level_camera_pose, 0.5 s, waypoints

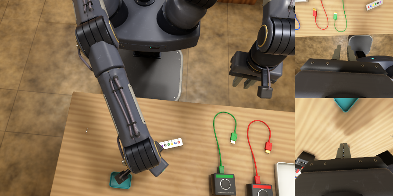R 15 801 102, 12 99 11, -70 0 72, 2. L 263 639 284, 0 100 0, -98 0 22, 20. Camera 1672, 0 94 35, 100 0 0
R504700275512599511430500572002 L566660321500600500402500522020

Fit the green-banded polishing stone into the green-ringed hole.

R513699285491595471404500529000 L566660321500600500402500521020
